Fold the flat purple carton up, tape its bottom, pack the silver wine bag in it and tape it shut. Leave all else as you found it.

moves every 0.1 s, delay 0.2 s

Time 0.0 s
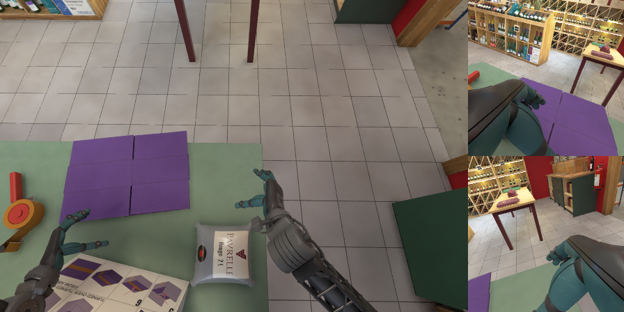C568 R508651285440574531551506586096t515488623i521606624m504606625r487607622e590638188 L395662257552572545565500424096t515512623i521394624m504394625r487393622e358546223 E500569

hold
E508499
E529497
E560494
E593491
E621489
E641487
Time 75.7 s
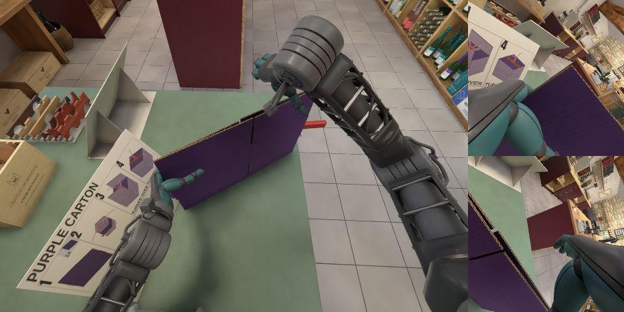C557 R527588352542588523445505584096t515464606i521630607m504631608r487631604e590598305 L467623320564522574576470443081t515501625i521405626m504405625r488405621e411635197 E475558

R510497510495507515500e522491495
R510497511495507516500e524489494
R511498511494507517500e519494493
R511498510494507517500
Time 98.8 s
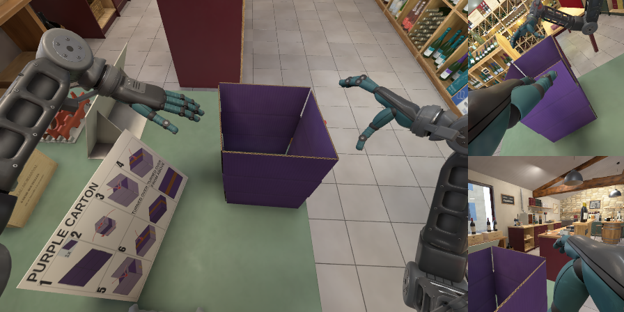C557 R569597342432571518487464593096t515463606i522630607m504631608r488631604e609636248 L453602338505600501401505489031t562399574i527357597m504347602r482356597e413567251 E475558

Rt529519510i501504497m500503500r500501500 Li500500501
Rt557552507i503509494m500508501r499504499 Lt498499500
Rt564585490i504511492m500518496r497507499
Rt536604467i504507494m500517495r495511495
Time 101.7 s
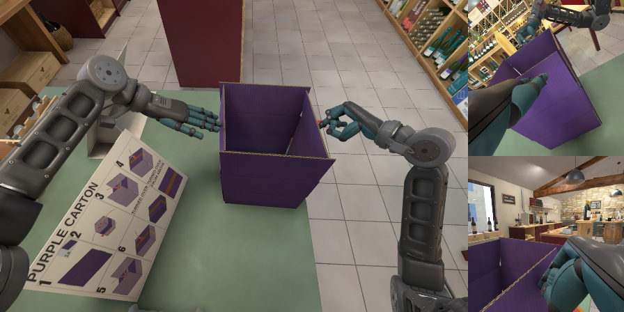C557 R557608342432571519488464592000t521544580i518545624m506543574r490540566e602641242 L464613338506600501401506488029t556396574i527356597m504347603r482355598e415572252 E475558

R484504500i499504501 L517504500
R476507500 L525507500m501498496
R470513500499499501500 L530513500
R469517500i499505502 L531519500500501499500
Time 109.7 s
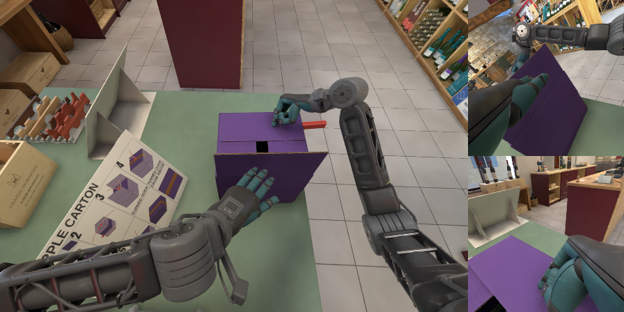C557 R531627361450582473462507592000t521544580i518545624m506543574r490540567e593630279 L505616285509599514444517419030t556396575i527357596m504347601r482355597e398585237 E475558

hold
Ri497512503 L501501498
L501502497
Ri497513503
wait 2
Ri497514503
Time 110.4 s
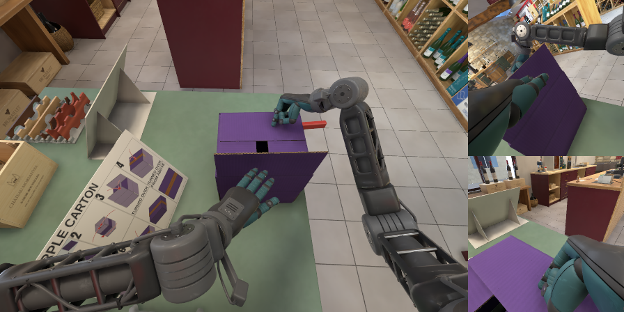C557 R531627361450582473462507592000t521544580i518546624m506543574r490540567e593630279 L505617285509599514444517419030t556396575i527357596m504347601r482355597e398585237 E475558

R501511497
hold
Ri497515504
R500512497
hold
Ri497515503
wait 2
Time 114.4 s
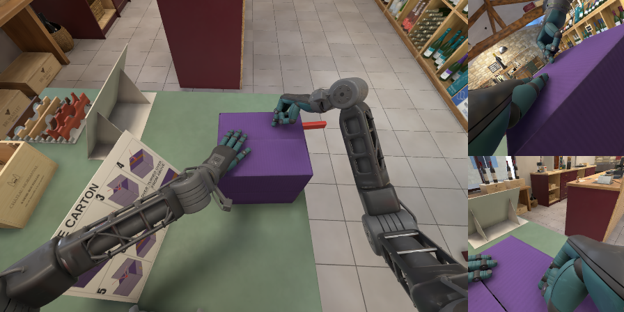C557 R531628362450582473462507592000t521544580i518546624m506543574r490540567e593630278 L497642333516593534461538416031t556396575i527355596m504345600r482354596e407596240 E475558

Ri498510503 Lr501502502
R500512495 Lt499500500i499503503m500504504
Ri497510502 Lm500504504r501503503
L500508497497500501500t498500501m500504504
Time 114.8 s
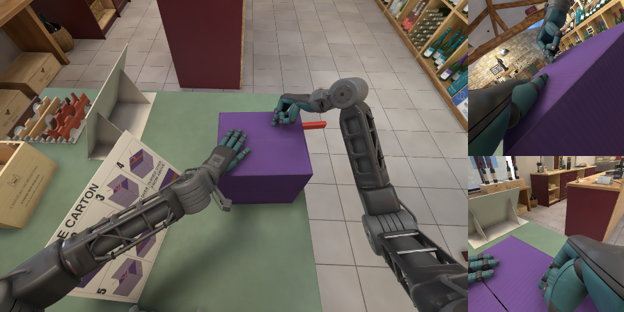C557 R531628362450582473462507592000t521544580i517547624m506543574r490540567e593630278 L497643333516592536461539417032t556396574i527355595m504344599r482354595e407597240 E475558

Lm500504505r500502503
Ri497511502 Li499504504r500503504
Lt500501502
L499508496m501505506
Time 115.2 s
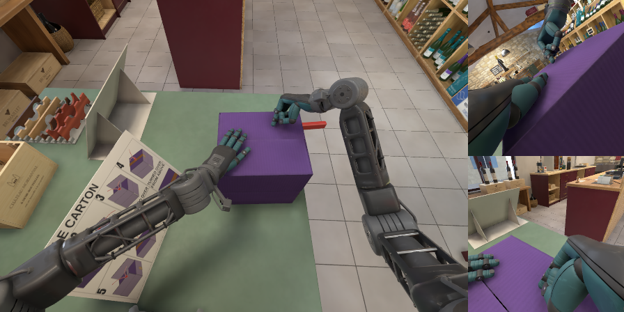C557 R531628362450582473462507592000t521544580i517547624m506543574r490540567e593630278 L497643333517592536461540417031t556396573i527355595m504345600r482354596e407597240 E475558

Ri497512503 Li500504504r501503504
Lt498500502i500504505m501505506r501504504
hold
Lt497500502m500505506r500503504
R501501497500500500500i497512502 Lm500505505r500503504
R506499496499500498500 Lt498500502m500504505
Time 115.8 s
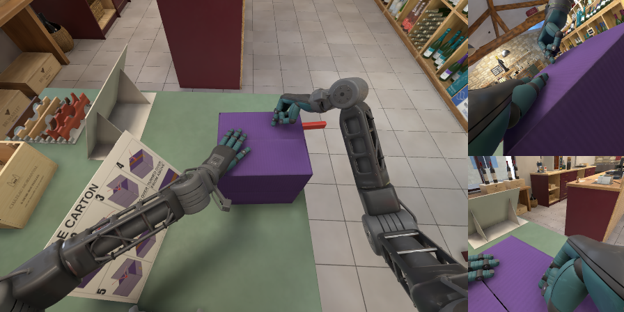C557 R531627362450582473462507592000t521544580i517547624m506543574r490540567e593630278 L497642333517592537461540417030t556396574i527356596m505346601r483355597e407597239 E475558

R512494495 Lr500503503
R520481496501501498500 L499508497m500506506r500502503
R526468498502501498500i500498499 Lt499501501m500505506
R523468499i501495499 Lm500506506r501503503
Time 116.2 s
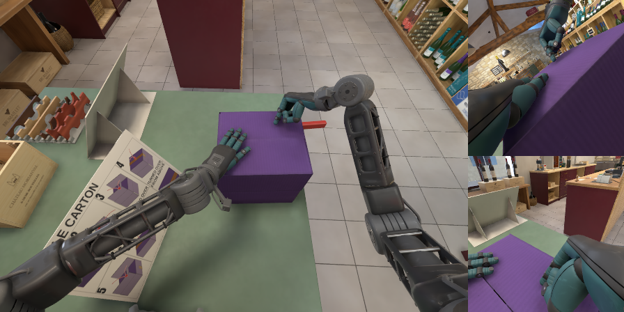C557 R534625361451583473462508592000t521544580i516554626m506543574r490540567e594629279 L497642333517592536461540417031t556396574i527356596m504345601r482354597e407597240 E475558

R516477499501500499500i501495499 Lt498500501i500505505m501505505
R508489498i500498499
R502497498 Lt500500501m500506505r500504504
Lt497500501m500507506
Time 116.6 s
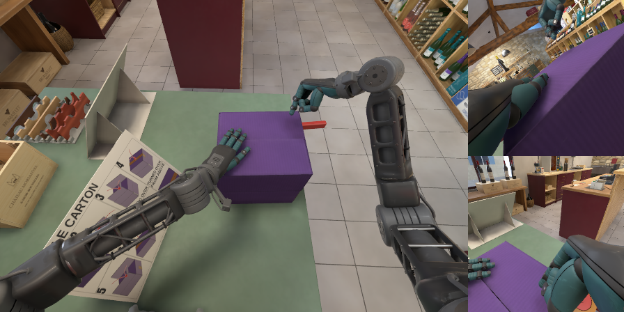C557 R543613361453585475463507593000t521544580i517548624m506543574r490540567e599624282 L497642333517592536461540417030t556396574i527357597m505346601r483355597e407597240 E475558

Lt498500501
Ri500502501 L499508497i499504505m500505505
Lt497500502m500504504
R500502499
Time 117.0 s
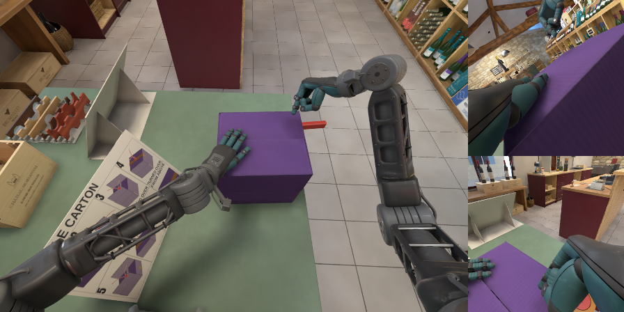C557 R543613361453585475463507593000t521544580i518546624m506543574r490540567e599624282 L497642333517592536461540417029t555396574i527357597m504347601r482355598e407597240 E475558

hold
Lm500503505
R500501498 Lt498500501i500504504
L499508497m501505506
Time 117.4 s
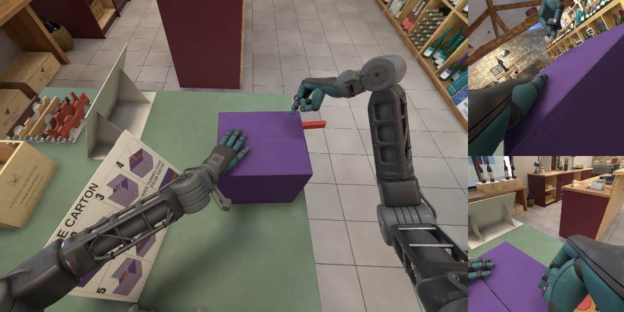C557 R543613361453585475463507593000t521544580i518547624m506543574r490540567e599624282 L497642333517592536461540417030t555396575i526357597m504347601r482355598e407597240 E475558

Lt499500501m501506507
Rt500501502i499504501m500500501 Lt498499500r501503503
Rt499498518i498518504m500501512r500499504 Lt499500500m500506507
Rt497481538i500534504m499512532r499501524 Lt499500500m500506506
Rt495458541i501548501m498542547r498527550 Lr501503504
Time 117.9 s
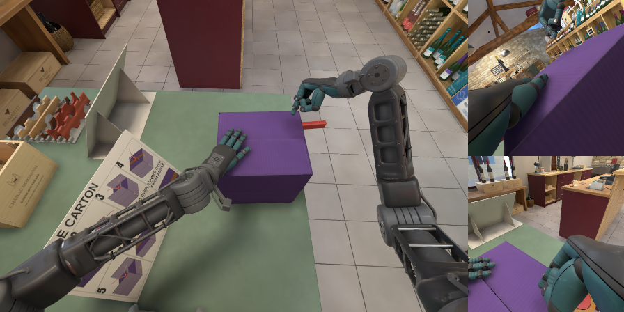C557 R543613360453585475463507593000t521544581i517548625m506543575r490540567e599624282 L497642333517592536461540417029t555396575i527357597m504346602r482356598e407597240 E475558

Rt495448526i504542497m498555539r498555551 Lt499500501
Rt497462508i502528495m499546519r498565530 Lt498499501
Rt499479498i503514496m500526502 Li500503503
Rm500513499r500518498 Lt499500501r500503503
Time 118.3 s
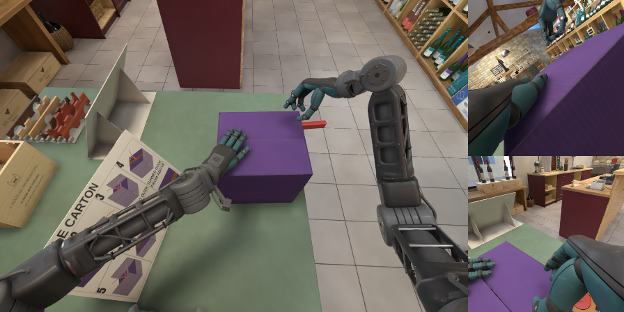C557 R543613361453585475463507593060t516509625i518591628m504577622r488561615e599624282 L497642333517592536461540417029t555396574i527357597m504347602r483355598e407597240 E475558

Rr500506499
hold
R502501501501501500500 Lt498500501i500503504r500502503
R506501505503502499500
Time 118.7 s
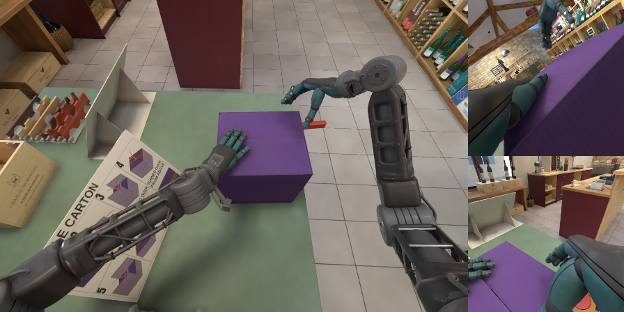C557 R543613361453585475463507593096t515488623i521601626m504606625r487605622e599624282 L497642333517592536461540417029t555396574i527357597m504347602r482355598e407597240 E475558

R513502510505503497500 Lt500501501
R522504518509505494500 Lt500500501i500503504r501505505
R529505525512506492500 Li500503503r501506506
R533505528514507491500 Lr501506505
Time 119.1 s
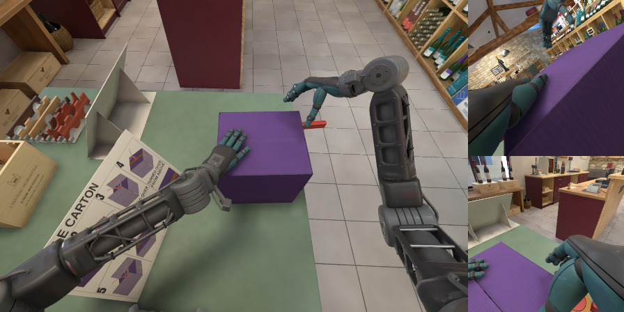C557 R547614364455587482467502594096t515488623i521601626m504606625r487607622e602624281 L497642333517592536461540417030t555396575i527356597m504346602r482355598e407597240 E475558

R535506530515508491500 Lt501500500i500507507r500502502
R535508530515508491500 Li500502502r500501501
R533512529514508491500 L499508497t501500499i500502501
R529520527512507492500 Lt501500499i500501501r500501501
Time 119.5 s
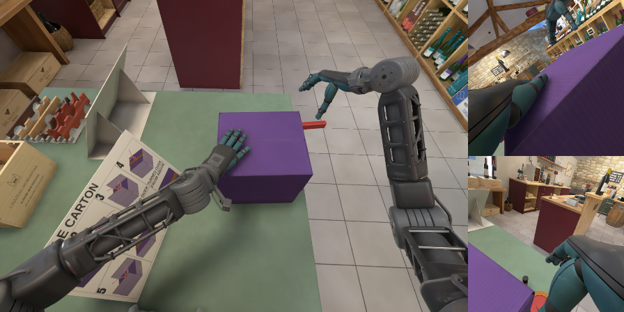C557 R562617378466594505476486596096t515488623i521601626m504606625r487607622e606622279 L497642333517591537461540417029t556396575i527358599m505347603r483356598e407597240 E475558

R524530525510506494500 L499508497t500500499i500502500
R520540524508505495500 Lm500505505r500501501
R518546522508505495500 Lt499500500i500502500
R516548522507504496500 Lt499500501i500503502
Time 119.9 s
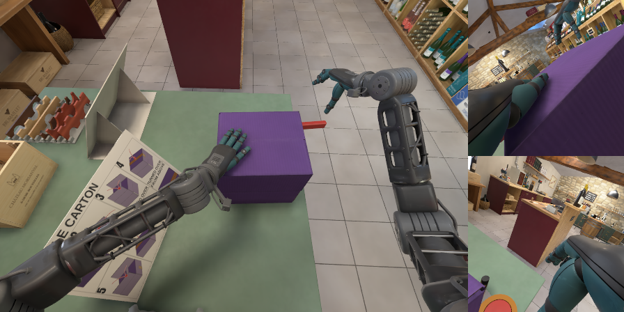C557 R575627390478595523483473595096t515488623i521601626m504606625r487607622e606625276 L497642333517592536461540417030t556396574i527357597m505347602r483355598e407597240 E475558

R515549521507504496500 Lt501501501
R516549522507504496500 Lt501501502m499506506
R516549521506504496500 Lt499500502r499502502
R515548520506504496500
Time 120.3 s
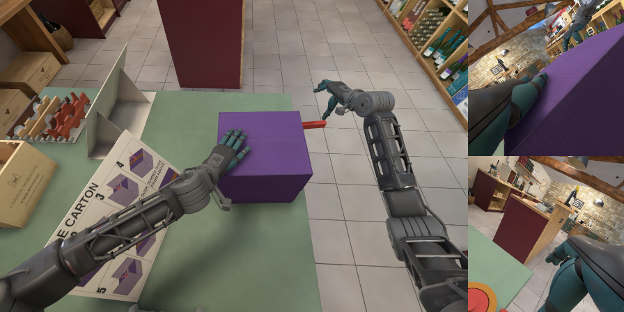C557 R583647400486593534486464592096t515488623i521601626m504606625r487607622e603628274 L497642333517592536461540417029t556396573i527358596m505346601r483355597e407597240 E475558

R512547516505503496500 Lm499506507
R507543510503502498500 Lt499501502m499507507
R504537505502502499500 Lm499506507
R501527502 Li499502503
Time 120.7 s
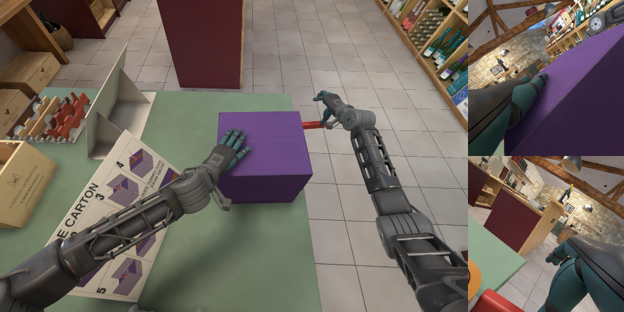C557 R588665407493591541487459590096t515488623i521601626m504606625r487607622e599628277 L497642333517592536461540417029t556396574i527358596m504347601r482355597e407597240 E475558

R500517500 Lm500506507
R500508499 Li500502504
hold
Li500503504r500502502
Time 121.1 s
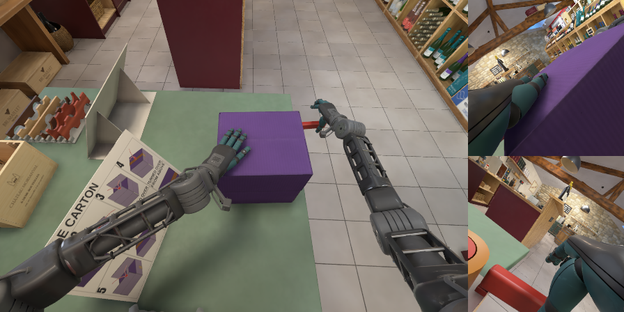C557 R589677409494590542488457590096t515488623i521601626m504606625r487607622e597628279 L497642333517592536461540417029t555396574i526357597m504346602r482355597e407597240 E475558

Li500502503
hold
Lm500506506r501502503
Li500504504
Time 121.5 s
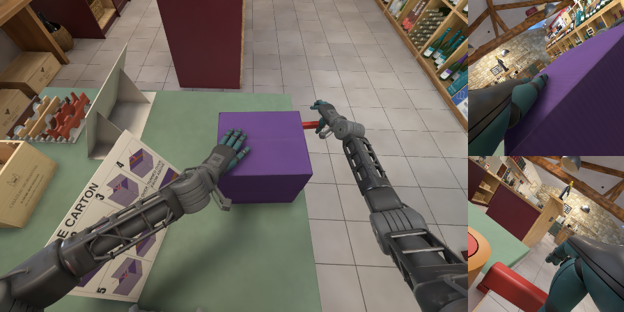C557 R589677409494590542488457590096t515488623i521601626m504606625r487607622e597628279 L497642333517592536461540417030t555396575i526356597m504346602r482355597e407597240 E475558

Li500505505
Li500504504r500502502
Li500501501
Li500502502
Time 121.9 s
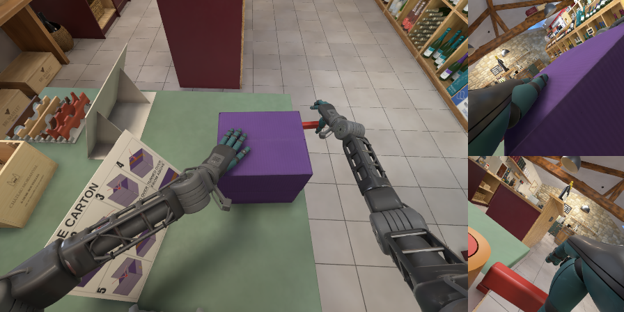C557 R589677409494590542488457590096t515488623i521601626m504606625r487607622e597628279 L497642333517592536461540417030t555396575i527357598m504347602r483355598e407597240 E475558

R500502499 Li500502502
R499505500 Li500502502
R499510499
R499516499 Lt499500500m500506507
R499522498 Lt499500500
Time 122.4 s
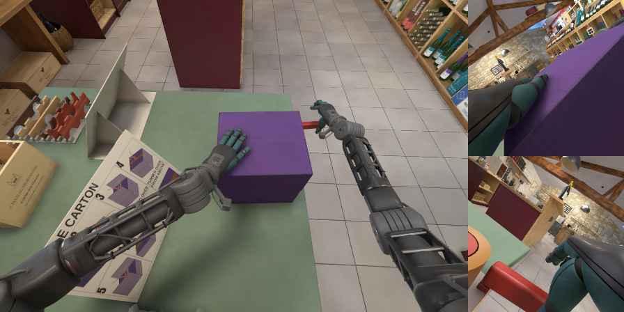C557 R589678409494590542488457590096t515488623i521601626m504606625r487607622e596628279 L497642333517592536461540417030t555396575i527357597m504347602r482355597e407597240 E475558

R499524499
R498524499 Lt499500501
R499522499 Lm500506506
R499519498
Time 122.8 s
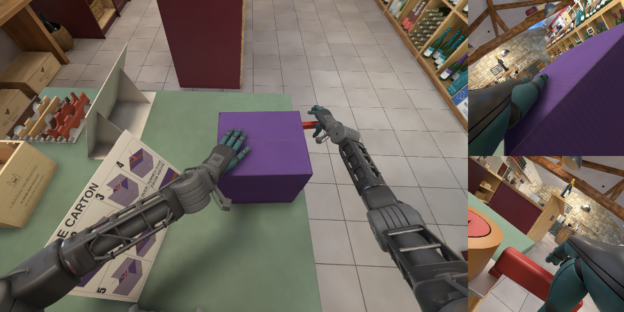C557 R589687409494590542488457590096t515488623i521602626m504606625r487607622e594627282 L497642333517592536461540417030t555396574i527356596m504346602r482355597e407597240 E475558

R500513499
R500508499 Lt500500501m500507507
hold
Li500502503
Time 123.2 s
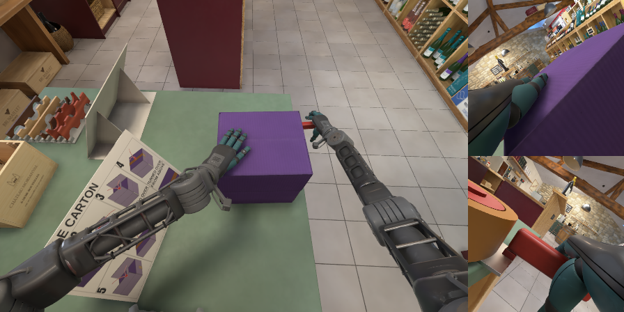C557 R588694408494590542488457590096t515488623i521602626m504606625r487607622e593625284 L497642333517592536461540417030t555396574i527356596m504346601r482355597e407597240 E475558

Lt501501500
hold
Lt500501501i500503503r500502503
Rt500496499i501505499m500486501r500493500 Lt499500501
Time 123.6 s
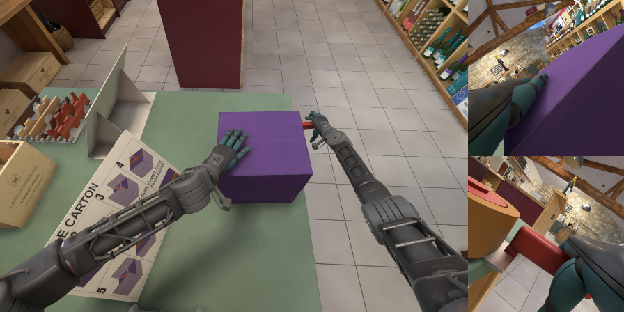C557 R588694408494590542488457590096t515488623i521602625m504606625r487607622e592625285 L497642333517592536461540417030t556396574i527356596m505346602r482355597e407597240 E475558

Rm500482501r500482503 Lm499507507
Rt500496499i500503499m499485502r498482503
Ri500496501m499483499r496482501 Lr500503504
Rm500483497r498482500 Lm499507508
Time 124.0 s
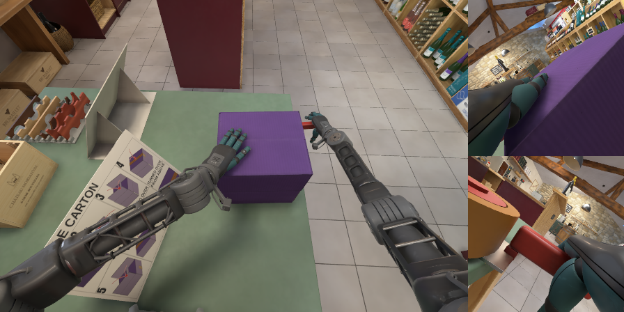C557 R588694408494590542488457590096t515485622i521605624m504595626r487599623e592625285 L497642333517592536461540417030t555396574i527357597m505347602r482355598e407597240 E475558

Ri500497501m501483497r500482499 Lr500502502
Ri500498500m501484495r502483497 Li500502502r500506506
Rm501484494r502483496 Lt499500501r500502501
Rm501485493r502484495 Lr500501500
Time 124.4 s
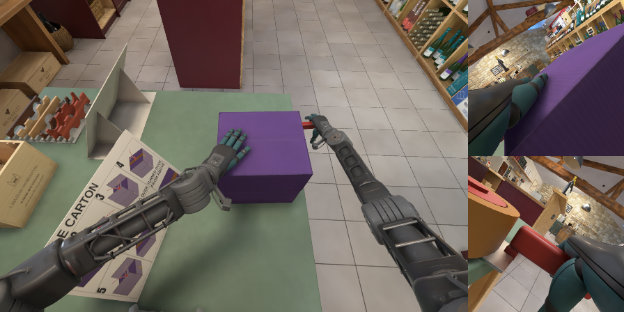C557 R588694408494591542488457590089t515484622i521601625m504575624r485576624e592625285 L497642333517592536461540417029t555396574i527357597m504347602r482356598e407597240 E475558

Rm501486492r502485494 Lm500506506r500500499
Rm500487491r502485493 Lt499501500m500505505r500500499
Rm500487491r502486492 L499508497t500501500r500500498
Rm500488490r502487491 Lt499500500r500500498
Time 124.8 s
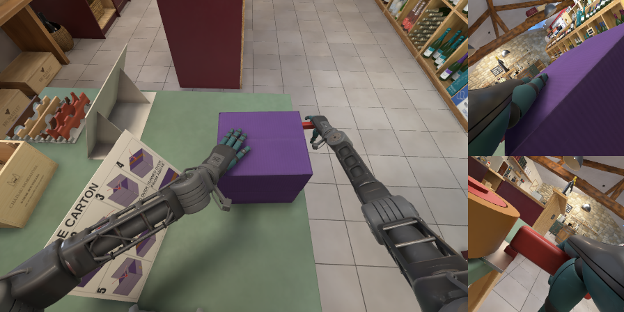C557 R588694408494590542488457590080t515483621i521600625m505556616r487555619e592625285 L497642333517592537461540417029t555396575i527357597m504347603r482356599e407597240 E475558

Rt500520503m500489489r501497498 Lt499500501r500501498
Rt499528504m500490489r500499499 Li500501501r500500497
Rt498541504m500491488 Lt498500501r500503501
Rt500540498m501492488r501493492 Lt497500501r500501498
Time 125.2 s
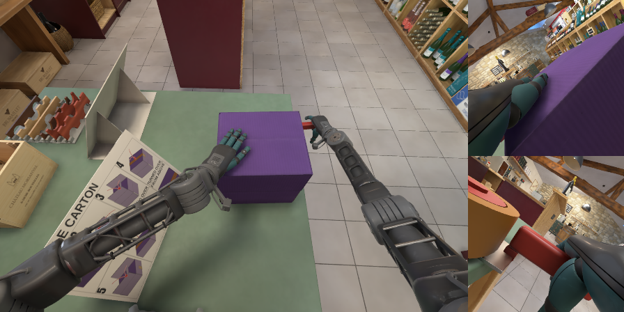C557 R588694408494591542488457590068t515487622i521600625m505540604r490540609e592625285 L497642333517592536461540417030t555396574i527357597m504347602r482355598e407597240 E475558

Rt504541490m501493487r500501500 Lt496499501i500502502r500499498
Rt507540485m500496489r501496494 Lr500500499
Rt507536479m500495488r501490489 Li500502503r500501502
Rt506531476m500496487r501489489 Lt496499501r500501503
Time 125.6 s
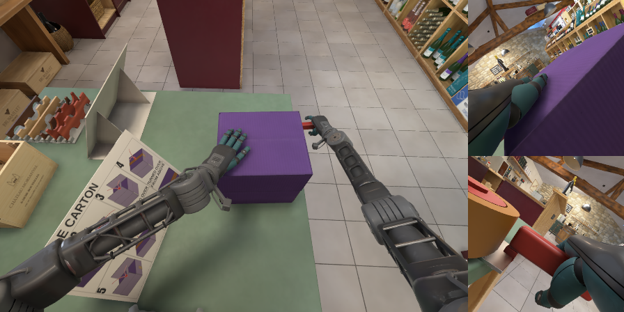C557 R588694408494591542488458590011t517539622i521600625m505531589r490539607e592625285 L497642333517592536461540417030t554396574i527356596m504346601r482356595e407596240 E475558

Rt505527474m500497487r501491488 Lt497500501r500501503
Rt505522471m500501493r501492488 Lr500499502
Rt504517470m500503497r501493487 Lm500507507r500498499
Rt505516468m501506500r502494487 Lr500500501
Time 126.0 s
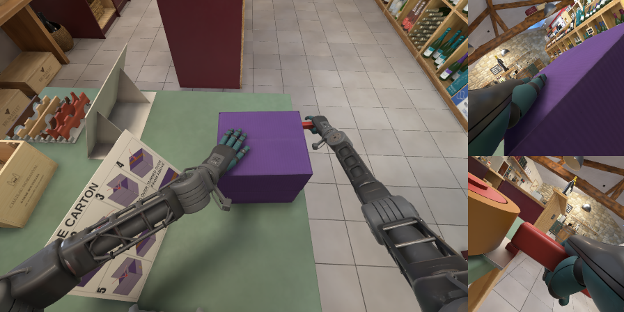C557 R588695408495591542487458590000t524573599i521600625m505527575r491528594e592625285 L497642333517592536461540417029t552395574i527356596m504346601r482355596e407596240 E475558

Rt505516473m501507502r502495487 Lt499500501
Ri499498501m501507502r502497488 Lr500504505
R500498500499500502500i499497501m500506501r500499492 Lr500501500
R499497500 Li501502502m500507507r500504504
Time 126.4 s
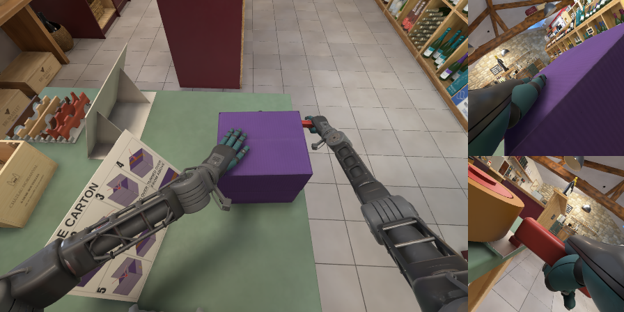C557 R588695408496590542487457590000t529577587i521601625m506532574r493521580e592625285 L497642333517592536461540417029t552395574i527356597m504346601r482355597e407596240 E475558

Ri501499500 Lm500507507r500500499
R500498499m500503499
Ri502500500 Li500502502m500507508r500499498
Ri502499500m500503499 Lr499500498
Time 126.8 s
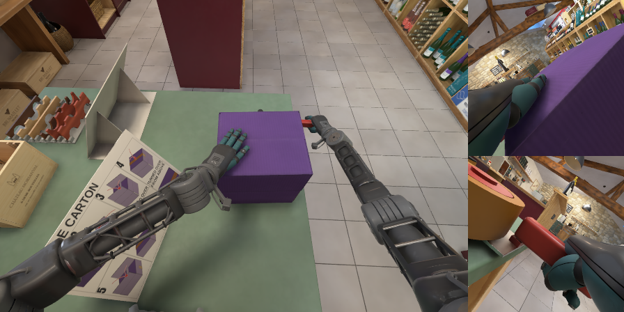C557 R588694409496591542487458590000t531577588i520600625m506536577r493521574e592625285 L497642333517592536461540417028t552395575i527357597m504347602r483356599e407596240 E475558

Ri501498500m500503498 Lm499507508r499500498
R500496500i500497501m500503498 Lm499507507r499500497
R500492500
R500485500 Lm500506507r500502499
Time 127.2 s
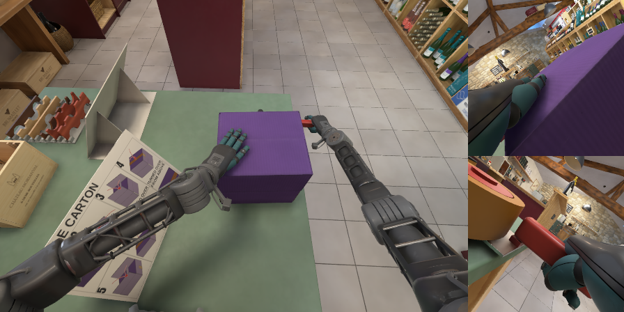C557 R588694408496591542487458590000t531577588i522600625m506539578r493521574e593625285 L497642333517592536461540417028t552395574i527357597m504347602r482355598e407596240 E475558

R501477500 Lm500507507r500498496
R502470500499500503500 Lr500499500
R502467501 Lm499506506
R502468501 Lm499507507r500500502
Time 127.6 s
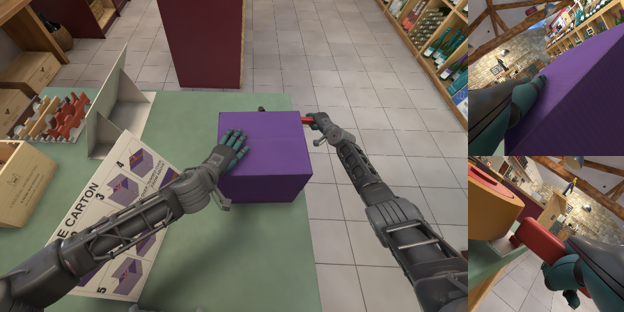C557 R589687409495591542487458590000t531577588i522599626m506539579r493521574e596626282 L497642333517592536461540417029t552395574i527356596m505346602r482355595e407596240 E475558

R501472501 Lr500501502
R501478500
R500485500 L499507498m500508508
R500492500 Lr500501501
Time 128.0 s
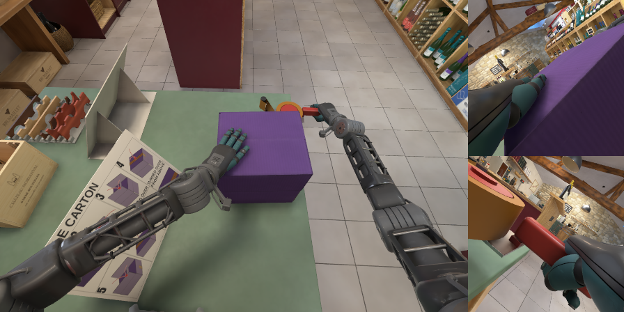C557 R590675410495591542488458590000t531577588i522599626m506539579r493521574e599626280 L497642333517592536461540417029t552395574i527356596m504346601r482354596e407596240 E475558

Li500502503r501501502
hold
hold
Li500502502
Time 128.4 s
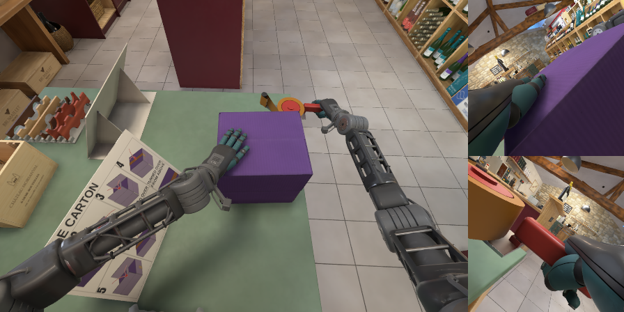C557 R590672410495591542488458590000t531577588i522599626m506539579r493521574e599626280 L497642333517592536461540417029t552395574i527356596m504346601r482355596e407596240 E475558

Li500501501m499508509
R500500499 Li500501502
Li499503503
Li499503503
Li500502502
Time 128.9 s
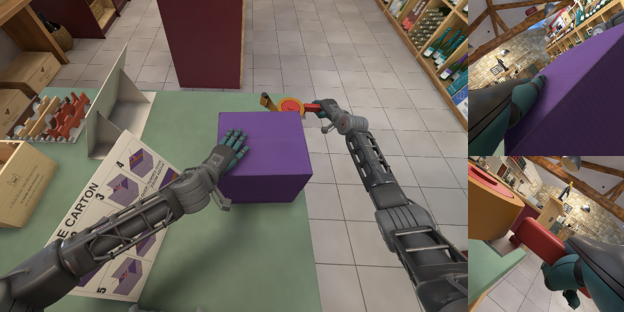C557 R590672410494591542488458590000t531577588i522599626m506539579r493521574e599626280 L497642333517592536461540417029t552395574i527356596m504346602r482354597e407597240 E475558

Li500503503r500501501
hold
R500494500499499501500 Lm499508508
R502486501499498500500 Lr500502502
R504472504498496497500
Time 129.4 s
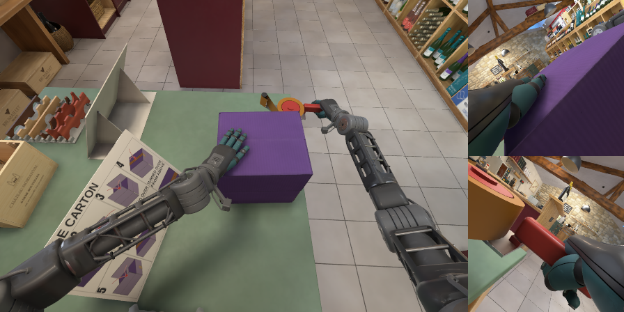C557 R590672410495591541487458590000t531577588i522599626m506540579r493521574e599626280 L497642333517592536461540417029t552395574i527357597m504346602r482355597e407597240 E475558

R507460506496495495500
R508451507496494493500e511481513
R509447507496492493500
R508447507496492493500
